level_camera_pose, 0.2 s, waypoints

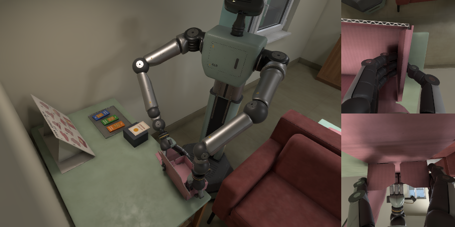R 98 1001 735, 46 57 -69, 83 1 56, 126, tips 0 -80 143, 23 73 147, 0 76 145, -23 76 146. L 190 1019 569, 1 100 1, 53 0 -85, 11, tips 0 20 143, 23 -10 145, 0 -9 145, -23 -9 145. Base. Camera 1824, 4 65 75, 100 -7 0
R524750434546557431583501556126t500500500i500500500m500500500r500500500 L547755392501600501553500415011t500500500i500500500m500500500r500500500 B500500500

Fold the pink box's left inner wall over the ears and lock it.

R524750434546557432583501556126t500503501i500498500m500500501r500498500 L548755392501600501553500415032t500509502i500490502m500486501r500485501
